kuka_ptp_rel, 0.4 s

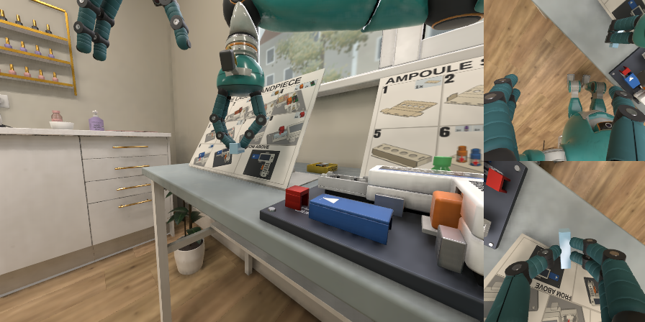R joints 137 36 -73 88 103 -94 -2, 492 66 97, 0 4 -100, 7 100 4, 11, tips 0 -13 145, 12 15 146, -12 15 147. L joints 144 81 -60 114 -55 113 -15, 407 205 241, 0 0 -100, 0 -100 0, 126, tips 0 75 145, 12 -74 147, -12 -74 147. Torso joints 229. Base. Camera 175 13 95, 98 14 -12, 14 -99 0

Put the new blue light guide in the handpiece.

R: PTP_REL {A1 0.69, A2 6.96, A3 0.15, A4 8.45, A5 1.48, A6 0.15, A7 28.28}
R: GRIP(0.0)
